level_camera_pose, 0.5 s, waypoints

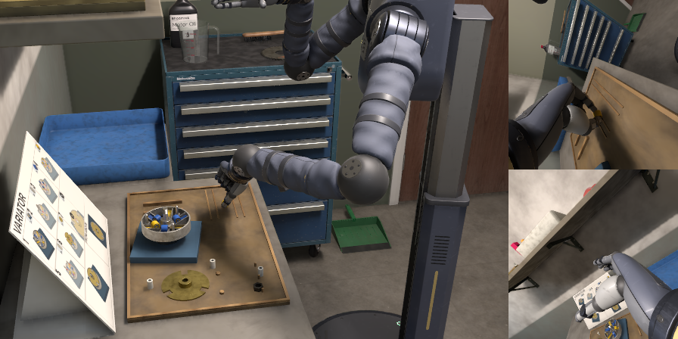R -36 350 1509, -32 11 -94, -94 -19 30, 96, tips 15 -12 123, 21 106 124, 4 106 125, -13 107 122, -28 104 102. L -71 823 1379, -44 89 11, -14 5 -99, 1, tips 15 -35 124, 16 -60 124, 6 -44 67, -10 -41 59, -21 -39 54. Camera 1769, 0 47 88, 100 0 0
R491588627468511406406481530096t500500500i500500500m500500500r500500500l500500500 L482706595456589511486505401001t500500500i500500500m500500500r500500500l500500500

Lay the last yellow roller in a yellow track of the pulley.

L473691582475596512471504404000t501490497i502508497m500499495r499498496l500499498
